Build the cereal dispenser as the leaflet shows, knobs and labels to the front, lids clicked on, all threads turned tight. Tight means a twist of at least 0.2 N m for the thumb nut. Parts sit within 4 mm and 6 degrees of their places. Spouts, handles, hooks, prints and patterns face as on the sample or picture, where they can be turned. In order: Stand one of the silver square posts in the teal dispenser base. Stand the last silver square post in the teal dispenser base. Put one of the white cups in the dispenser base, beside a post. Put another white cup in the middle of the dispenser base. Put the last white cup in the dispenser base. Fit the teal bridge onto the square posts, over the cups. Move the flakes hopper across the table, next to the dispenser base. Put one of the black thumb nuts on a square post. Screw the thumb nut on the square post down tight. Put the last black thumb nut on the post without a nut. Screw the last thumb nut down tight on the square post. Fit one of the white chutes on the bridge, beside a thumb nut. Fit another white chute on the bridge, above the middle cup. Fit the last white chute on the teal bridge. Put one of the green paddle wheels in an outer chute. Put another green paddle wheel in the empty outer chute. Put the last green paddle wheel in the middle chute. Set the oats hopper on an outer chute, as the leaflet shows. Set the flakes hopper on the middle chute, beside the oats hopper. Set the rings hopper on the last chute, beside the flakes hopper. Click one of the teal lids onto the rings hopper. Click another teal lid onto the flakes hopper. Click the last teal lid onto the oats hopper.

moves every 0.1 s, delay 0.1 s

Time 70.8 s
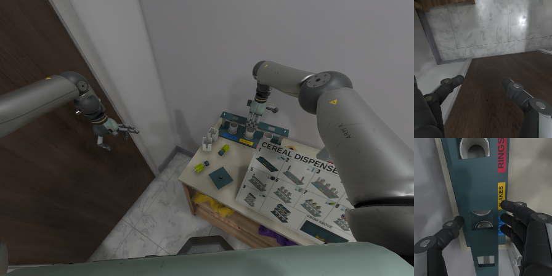C548 R566631400499600499455499411061t500459645i523537647m500538647r477538647e570543325 L389633366501600500435500424060t500540645i523397629m500462647r477398629e378548295 E497548

Rt500501500
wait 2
R501497497 L501496499
R501490497e499491501 L501490499e502491504
R500482497e498483501 L501481499e502483504
R501475497e497480501 L501475498e502478504
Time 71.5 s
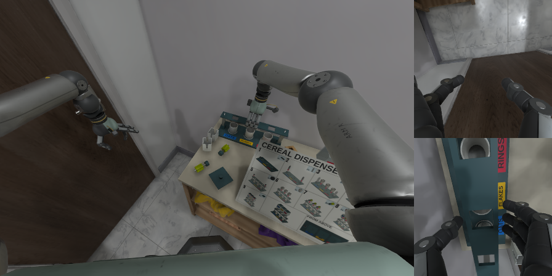C548 R566630400499600499455499411063t500458645i523539647m500539647r477539647e570542325 L389632365501600499435500424060t500540645i523397629m500462647r477398629e378547294 E497548

R501476497e496483501 L501476498e502480504
R501481497e495487501 L501480499e503484504
R501488498e495491502 L501486499e503487505
R501494498e495495502 Le503491504
Re494502502
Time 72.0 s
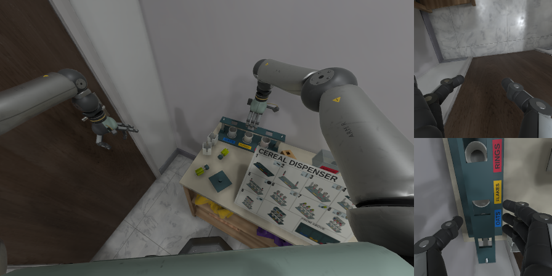C548 R566629400499600499455499411063t500458645i523539647m500539647r477539647e571541325 L389631366501600500435500424060t500540645i523397629m500462647r477398629e378547295 E497548

hold
hold
hold
B499499500
B496492500
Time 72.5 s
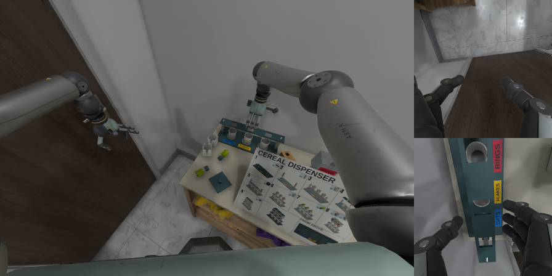C548 R566631400499600499455499411063t500458645i523539647m500539647r477539647e570542325 L389633365501600500435500424060t500540645i523397629m500462647r477398629e378547294 E497548

B489481499
B482469498
B475459498
B471453498
B469449497
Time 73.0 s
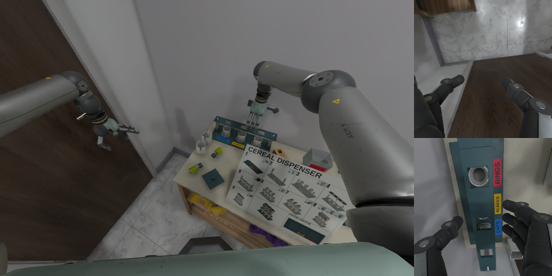C548 R567631399499600499455499411063t500458645i523539647m500539647r477539647e575542322 L390633365501600500435500424060t500540645i523397629m500462647r477398629e381547292 E497548

B469449497
L499501500 B472452498
B476459498
B481467498
B487479499
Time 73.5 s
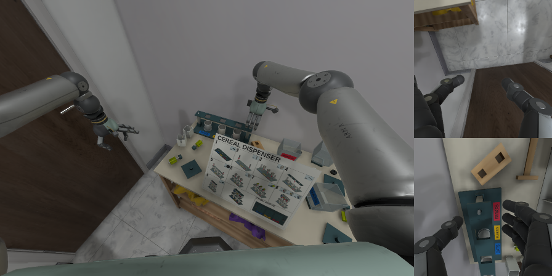C548 R566631400498600499455499411063t500458645i523539647m500539647r477539647e569542325 L389633366501600500436500424060t500540645i523397629m500462647r477398629e377547295 E497548

B494491500
hold
hold
hold
hold
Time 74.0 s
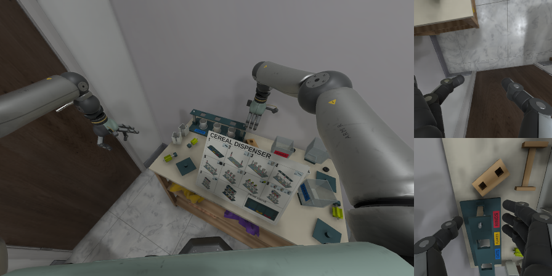C548 R566631400499600499455499411063t500458645i523539647m500539647r477539647e570542325 L389634366501600499436500424060t500540645i523397629m500462647r477398629e378547295 E497548

hold
R502499496
hold
hold
hold
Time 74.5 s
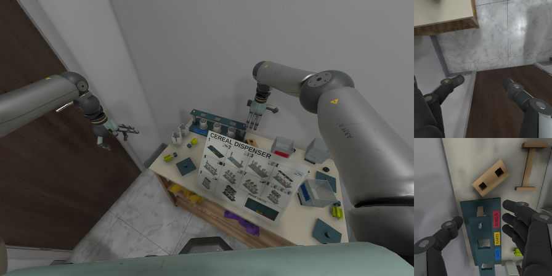C548 R566631400499600499455499411063t500458645i523539647m500539647r477539647e570542325 L389633366501600500436500424060t500540645i523397629m500462647r477398629e377547295 E497548

E499500
R501499497 E484500
E457500
E431500
E421500
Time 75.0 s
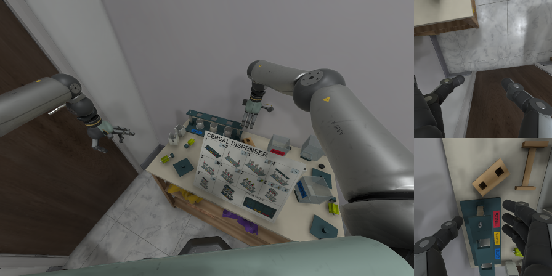C548 R556631404499600499461499408063t500458645i523539647m500539647r477539647e565542329 L381633359501600500440500420060t500540645i523397629m500462647r477398629e374547287 E493548

E433500
hold
hold
hold
hold
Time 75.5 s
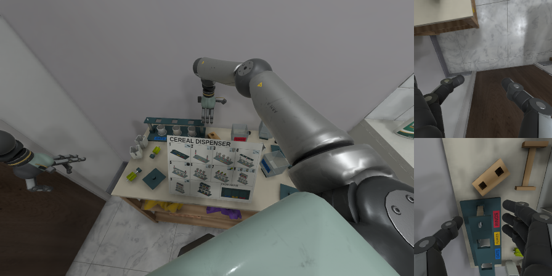C548 R502631413499600499490499400063t500458645i523539647m500539647r477539647e533542344 L349633317501600500467500406060t500540645i523397629m500462647r477398629e364547247 E476548

hold
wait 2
R509499498501504500500t500498500i500504500m500504500r500504500 L508499498
R518499498501509500500t500494500i500507500m500507500r500507500 L516499498e501493501
R533498499502516500500t500491500i500510500m500510500r500510500 L528498497e500488498
R546498499503522500500t500488500i500511500m500511500r500511500 L539497497e500486497
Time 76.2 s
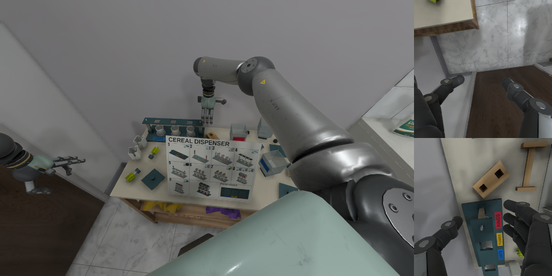C548 R504631413499600500484500401068t500457645i523542647m500542647r477542647e537541345 L352633316501600500468500405060t500540645i523397629m500462647r477398629e364546245 E475548

R553498499504526500500t500488500i500512500m500512500r500512500 L545498495e501486499
R554498499504527500500t500487500i500512500m500512500r500512500 L543499495e503487504
R555498500504528500500 L532500496e504488506
R554499500504528501500 L519500498e504489506
R553499500504527501500 L509499499500500500500
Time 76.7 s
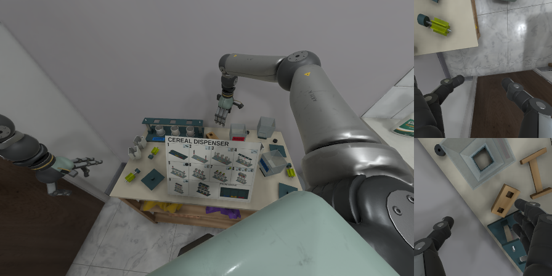C548 R531630413501600507441506420100t500441645i523559647m500559647r477559647e565538345 L371633314500600500468500405060t500540645i523397629m500462647r477398629e363538244 E475548

R554497500505528502500
R554498500505528502500
R554498500505528502500
R553498500505527503500
R553498501505527503500e528503486
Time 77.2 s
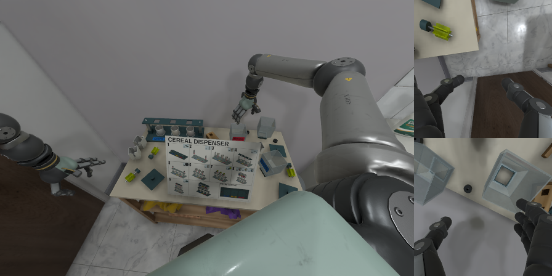C548 R560630414503599514408509462104t500438645i523560647m500560647r477560647e588541339 L373633314500600500468500405060t500540645i523397629m500462647r477398629e364537244 E475548

R553498501505527503500
R553499500505528504500
R550503499505526504500
R546508499505523504500
R530511500504515503500
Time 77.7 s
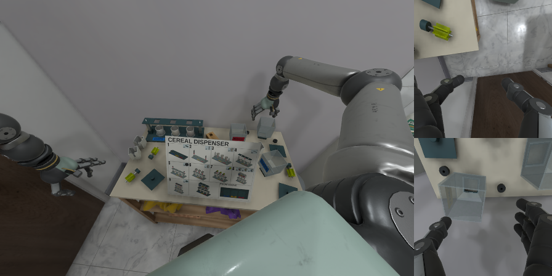C548 R589630415505598521401503512104t500438645i523560647m500560647r477560647e603544330 L373633314500600500468500405060t500540645i523397629m500462647r477398629e363537244 E475548

R514512500502507501500
R503507499
hold
hold
R500499498
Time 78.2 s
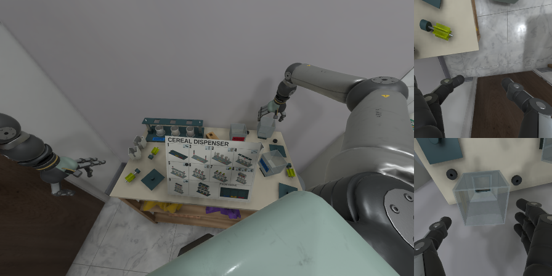C548 R597635415506597523404500526104t500438645i523560647m500560647r477560647e607547327 L373633314500600500468500405060t500540645i523397629m500462647r477398629e364537244 E475548

L500499498
hold
R498498499 L499500498
R497498500 L498500498
hold
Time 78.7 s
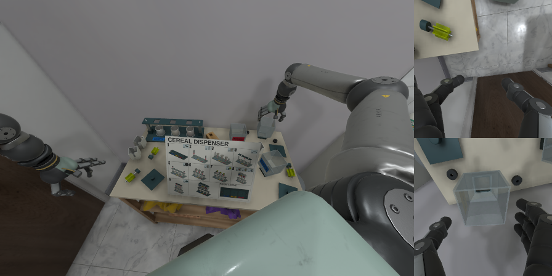C548 R597635415506597523404500526104t500438645i523560647m500560647r477560647e607547327 L373633314500600500468500405060t500540645i523397629m500462647r477398629e363537244 E475548

hold
hold
R500503498
R500508498t500503500i500499500m500499500r500499500
R500515498t500506500i500496500m500496500r500496500
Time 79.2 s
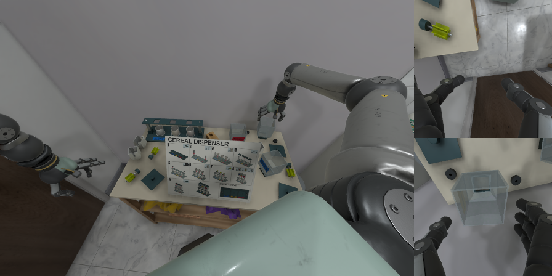C548 R597636415506597523403500526104t500438645i523560647m500560647r477560647e606547328 L373633314500600500468500405060t500540645i523397629m500462647r477398629e363537244 E475548

R500518498
R500516498i500496500m500496500r500496500
R500511498i500496500m500496500r500496500
Ri500496500m500496500r500496500
R500500498t500502500i500496500m500496500r500496500
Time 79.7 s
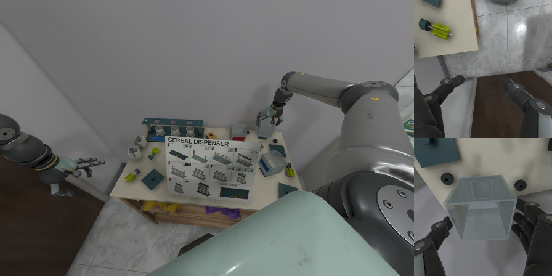C548 R597644415506597523404500526094t500443645i523556647m500555647r477556647e605550328 L373633314500600500468500405060t500540645i523397629m500462647r477398629e363537244 E475548

Rt500503500i500496500m500496500r500496500
Rt500503500i500495500m500496500r500496500
Rt500504500i500495500m500495500r500496500
Rt500504500i500495500m500495500r500496500
Rt500499500i500501500m500500499r500496500
R500498499500501500500t500503500i500499500m500499500r500499500
Rt500512500i500495500m500495500r500496500
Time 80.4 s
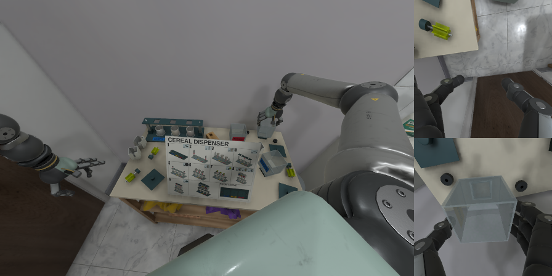C548 R597645415506597523403500526086t500445645i523549647m500549647r477549647e606550328 L373633314500600500468500405060t500540645i523397629m500462647r477398629e363537244 E475548

Rt500521500i500490500m500490500r500492500
R499499498t500522499i500489500m500489500r500490500
Rt500523499i500487500m500487500r500488500
Ri500486500r500487500
R500497499
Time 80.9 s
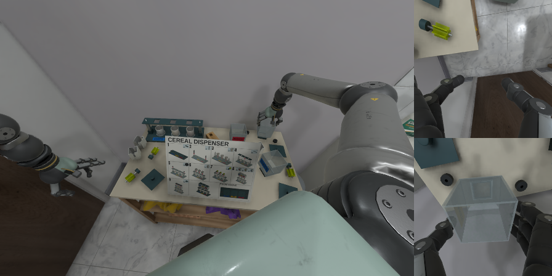C548 R597645415506597523404500527083t500448645i523549647m500549646r477549647e605550329 L373633314500600500468500405060t500540645i523397629m500462647r477398629e363537244 E475548

R500491499
R499482498
R497467494e504487496
R493454490e507482493
R485449487e506481493
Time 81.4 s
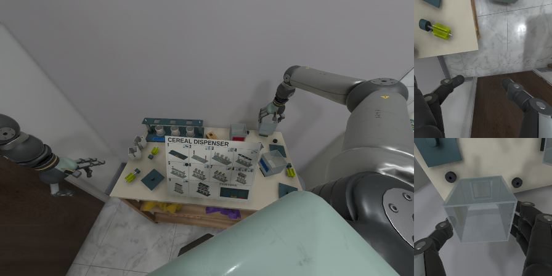C548 R596635413506597523404500527083t500447645i523548647m500548647r477548647e607547327 L373633314500600500468500405060t500540645i523397629m500462647r477398629e363537244 E475548

R478451485500502500500e502486497
R467457484e497487501
R459464484499503500500e491484505
R453473485499503500500e485477508
R449479485499503500500e480473510
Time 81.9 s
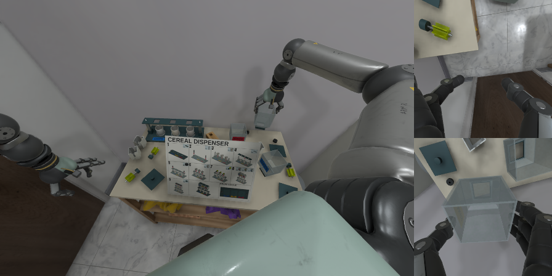C548 R580612406507597523405499530083t500447645i523548647m500548647r477548647e609539324 L373633314500600500468500405060t500540645i523397629m500462647r477398629e363537244 E475548

R447484484500504500500e476475512
R446489484500504500500e472478514
R446494486500504500500e468480515
R445496487499504500500e464483516
R446499487499504501500e461483515
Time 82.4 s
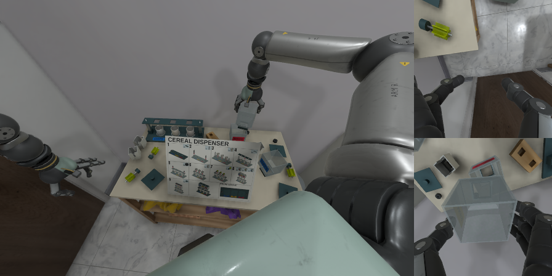C548 R551606399509597522407500537083t500447645i523548647m500548647r477548647e597526330 L373633314500600500468500405060t500540645i523397629m500462647r477398629e363537244 E475548

R445501487500504501500e459485514
R446502487500504500500e457490514
R445503488500503500500e455496514
R445505488500503501500e452496512
R446506489500504501500e450493508
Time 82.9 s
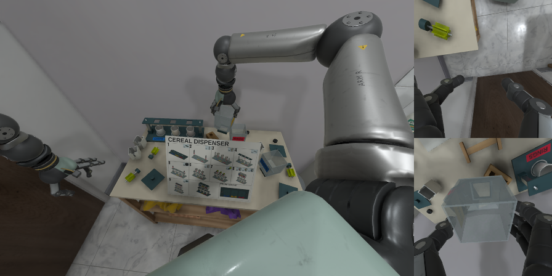C548 R521608393511597521410500544083t500447645i523548647m500548647r477548647e575519338 L373633314500600500468500405060t500540645i523397629m500462647r477398629e364537244 E475548

R448506489500504500500e448496506
R446506489500504500500e448503505
R447508488500504501500e448508503
R447510489501503501500
R448512489501503500500
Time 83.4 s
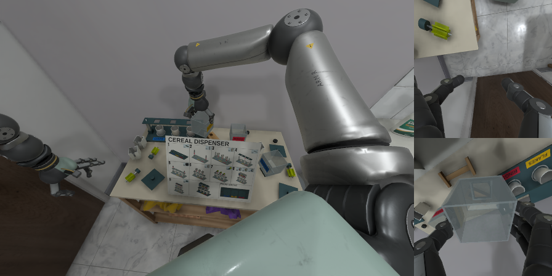C548 R492612388512597520414500551083t500447645i523548647m500548647r477548647e549519341 L373633314500600500468500405060t500540645i523397629m500462647r477398629e364537244 E475548

R448513489500504500500
R450516490500504501500
R450519490500503501500
R453524491501502500500e444526483
R457528492501502500500e445531479
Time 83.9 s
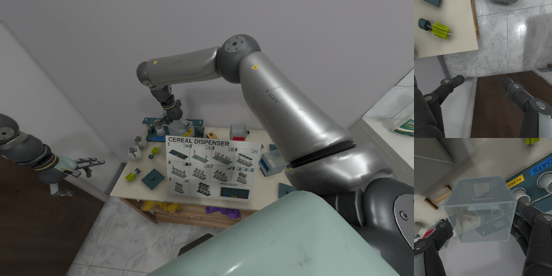C548 R463622383513597519417500556083t500447645i523548647m500548647r477548647e520528338 L373633314500600500468500405060t500540645i523397629m500462647r477398629e364537244 E475548

R462533493501502501500e449537477
R470536495500502501500
R483529498
R493519499
R499508500
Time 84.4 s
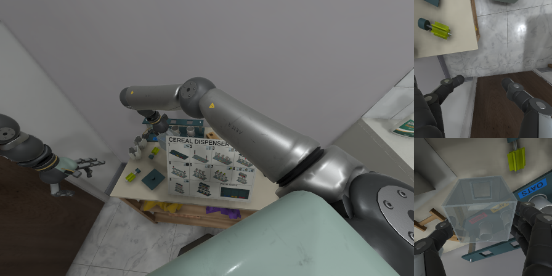C548 R447640381514597518419501559083t500447645i523548647m500548647r477548647e497546328 L374633314500600500468500405060t500540645i523397629m500462647r477398629e365537244 E475548

R502502499
R502499498501500500500
hold
hold
R504502499
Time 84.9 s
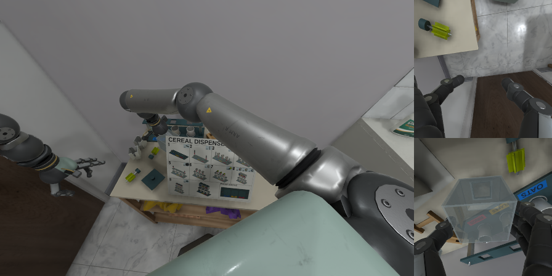C548 R446641381514597519419500559083t500447645i523548647m500548647r477548647e495549326 L373633314500600500468500405060t500540645i523397629m500462647r477398629e364537244 E475548

R505506498
R504508497
R503508498
hold
R502501498
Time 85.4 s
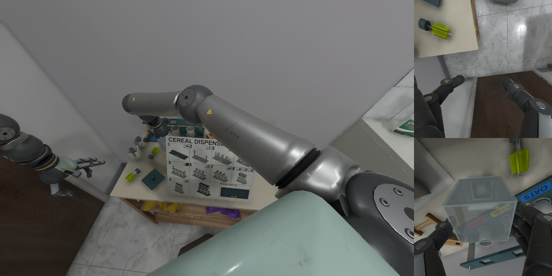C548 R447645381514597519419500559083t500447645i523548647m500548647r477548647e495551327 L373633314500600500468500405060t500540645i523397629m500462647r477398629e364537244 E475548

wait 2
R503500499t500519499i500494500r500495500
Rt500513501i500498501m500494501r500499501
Rt500501504i500514501m500506503r500514500
Rt500486503i500536494m500516502r500542490
Rt500478500i500547485m500519500r500543488
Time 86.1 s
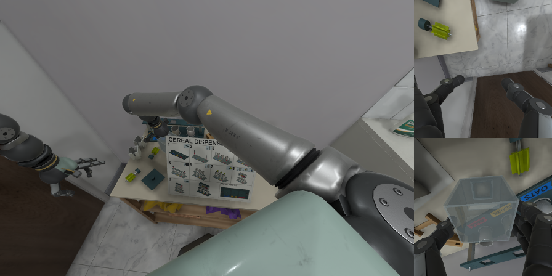C548 R447645381514597519419500559087t500448647i523556648m500553648r477556648e495551327 L373633314500600500468500405060t500540645i523397629m500462647r477398629e364537244 E475548

Rt500479498i500534486r500531488
Rt500489498m500511498r500516490
Rt500494498i500510492r500511491
Rt500496498i500507494
R502497498t500497499r500505496
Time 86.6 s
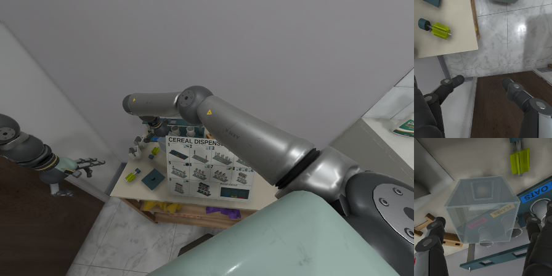C548 R447645381514597519419500559126t500427646i523600632m500573647r477599632e495551327 L373633314500600500468500405060t500540645i523397629m500462647r477398629e364537244 E475548

R502491498
R503483499
R505470500
R510462501t500502500m500498500
R527468506499498500500t500506500m500495500
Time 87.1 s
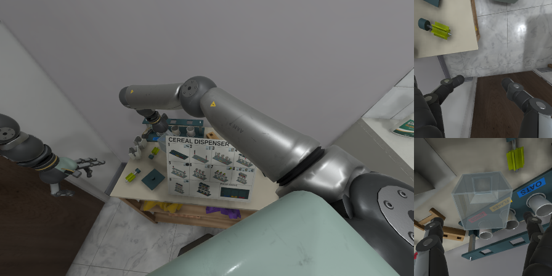C548 R447636381514597520419500559126t500424645i523602629m500574647r477603629e497546328 L373633314500600500468500405060t500540645i523397629m500462647r477398629e364537244 E475548

R545479512499496501500t500509500m500492500
R554489516499495502500t500510499m500490499
R555495517498495501500t500510499m500490499e551487521
R555498517498495501500t500508499m500490499e547490516
R553499516499495501500t500507500m500490500e547494513
